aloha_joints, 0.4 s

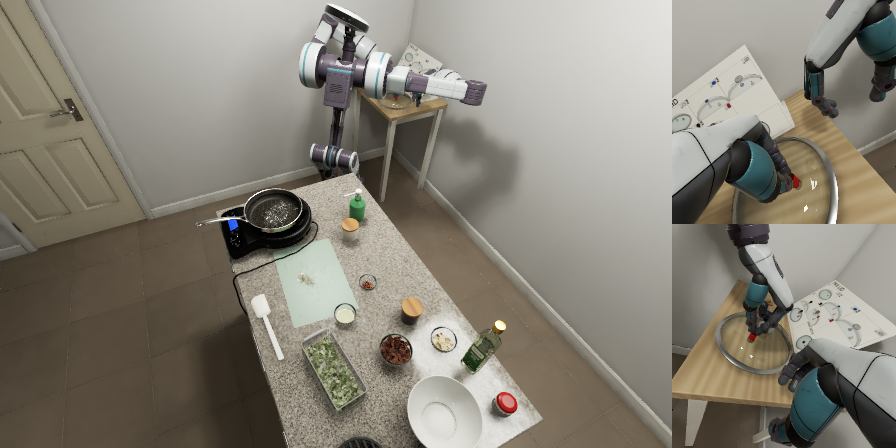R joints 125 93 -120 131 60 -43 29, 523 -379 941, 0 0 -100, 94 35 0, 52, tips 21 22 153, 33 95 155, 9 94 154. L joints 122 11 -116 109 50 -48 77, 604 -220 931, 1 0 -100, -74 67 -1, 0, tips 21 -50 153, 25 -66 155, 9 -54 86. Torso joints 480. Base. Camera -1805 -561 2128, 65 21 -73, 32 -95 1
[2.125, 0.198, -2.024, 1.897, 0.871, -0.832, 1.335, 0.00, 0.021, -0.050, 0.153, 0.025, -0.066, 0.155, 0.009, -0.054, 0.086, 2.176, 1.615, -2.088, 2.293, 1.050, -0.751, 0.513, 0.44, 0.021, 0.022, 0.153, 0.033, 0.095, 0.155, 0.009, 0.094, 0.154, 0.480, 0.000, 0.000, 0.000]

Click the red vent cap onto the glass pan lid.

[2.113, 0.192, -2.032, 1.888, 0.859, -0.829, 1.340, 0.00, 0.022, -0.064, 0.148, 0.027, -0.052, 0.150, 0.009, -0.054, 0.081, 2.175, 1.613, -2.089, 2.289, 1.053, -0.749, 0.511, 0.44, 0.021, 0.021, 0.153, 0.033, 0.095, 0.155, 0.009, 0.094, 0.154, 0.480, 0.000, 0.000, 0.000]
